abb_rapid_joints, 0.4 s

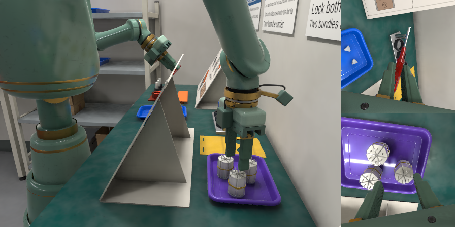R joints 71 87 -119 96 -111 46 23, 256 -538 86, 0 0 -100, -37 -93 0, 50. L joints 32 17 -58 105 40 -70 -71, 447 -45 192, 50 -52 -69, 22 -69 69, 12. Torso joints 466. Base. Camera -136 -860 360, 53 78 -33, 82 -57 -1
T_ROB_R: MoveAbsJ [70.8,86.5,-118.8,95.5,-111.0,46.4,23.1], vmax, fine, tool0;
T_ROB_R: g_MoveTo 50.2;
T_ROB_L: MoveAbsJ [31.6,17.2,-58.3,104.7,40.3,-70.3,-70.8], vmax, fine, tool0;
T_ROB_L: g_MoveTo 11.7;
Set_torso [466.2];
Set_base [0.0,0.0,0.0];

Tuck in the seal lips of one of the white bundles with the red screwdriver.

T_ROB_R: MoveAbsJ [70.0,85.9,-119.1,94.3,-109.8,44.9,22.6], vmax, fine, tool0;
T_ROB_L: MoveAbsJ [31.7,17.1,-58.4,104.7,40.1,-70.3,-70.8], vmax, fine, tool0;
T_ROB_L: g_MoveTo 0.0;
Set_base [0.1,-0.3,0.0];
